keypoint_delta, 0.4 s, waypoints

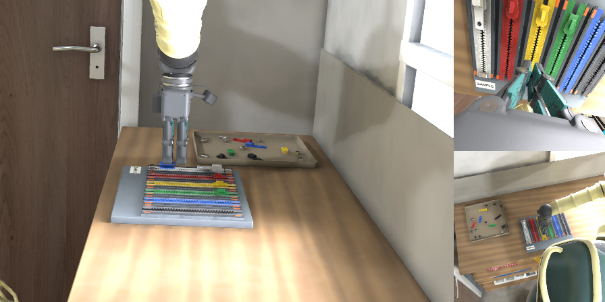R -84 426 1550, 1 100 1, -1 1 -100, 6. Base. Camera 509, 2 26 97, 100 -6 0

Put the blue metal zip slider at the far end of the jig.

R437521386496500493498500506 B500500500
